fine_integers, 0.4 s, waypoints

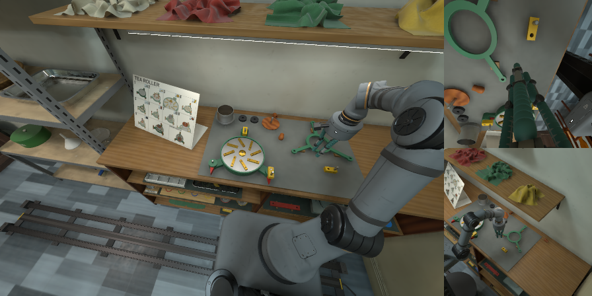R 481 -187 111, 1 1 -100, -65 -76 -1, 23. Base. Camera 12 182 675, 58 11 -81, 18 -98 0
48072,-18694,11135,-29373,10932,-46,2278,0,0,0

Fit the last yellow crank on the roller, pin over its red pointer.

44890,-29391,9586,-30960,5363,-63,2352,-1,6,1
